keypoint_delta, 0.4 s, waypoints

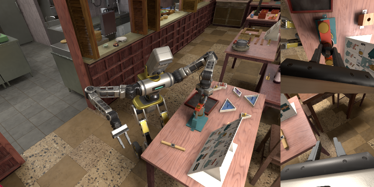R -142 895 651, 44 64 -63, -82 0 -57, 38. L 402 780 923, 1 100 0, 54 -1 -84, 31. Base. Camera 1009, -4 60 80, 100 6 0

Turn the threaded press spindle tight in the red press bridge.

R500500500 L502501500470501522527500478 B500500500
